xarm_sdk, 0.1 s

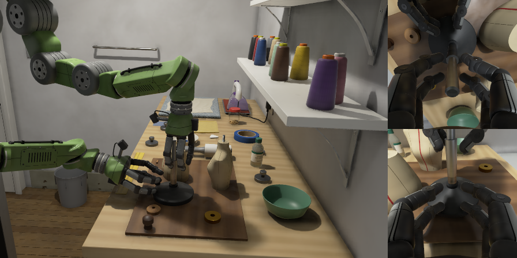R 465 -86 957, 94 -16 -29, -17 -99 0, 25, tips 18 -21 146, 18 21 147, -18 21 147, -18 -21 146. L 532 -102 1024, 0 0 -100, 44 90 0, 25, tips 19 20 146, 18 -21 146, -18 -20 147, -18 20 147. Base. Camera 460 -918 1410, 13 94 -33, 99 -12 4
right.set_servo_cartesian([464.7, -85.8, 956.9, 179.8, -73.0, -9.5])
right.set_gripper_position(172)
right.move_thumb(18.4, -20.7, 146.3)
right.move_index(18.4, 20.8, 146.6)
right.move_middle(-18.4, 21.2, 146.7)
right.move_ring(-18.4, -21.3, 146.5)
left.set_servo_cartesian([532.0, -102.2, 1023.9, -179.9, 0.0, 153.7])
left.set_gripper_position(166)
left.move_thumb(18.9, 20.0, 146.5)
left.move_index(18.4, -20.6, 146.4)
left.move_middle(-18.4, -20.3, 146.5)
left.move_ring(-18.4, 20.2, 146.5)
base.move(0.0, 0.0, 0.0)

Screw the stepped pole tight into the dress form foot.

right.set_servo_cartesian([464.8, -87.0, 954.4, 180.1, -72.8, -9.9])
right.move_thumb(18.4, -20.3, 146.6)
right.move_index(18.4, 20.3, 145.9)
right.move_middle(-18.4, 21.4, 147.0)
right.move_ring(-18.4, -21.6, 146.8)
left.set_servo_cartesian([534.4, -93.8, 1023.1, -179.9, -0.1, 183.2])
left.set_gripper_position(167)
left.move_thumb(18.9, 19.7, 146.5)
left.move_index(18.4, -20.4, 146.4)
left.move_middle(-18.4, -20.7, 146.6)
left.move_ring(-18.4, 19.8, 146.1)
base.move(0.1, 0.1, 0.0)
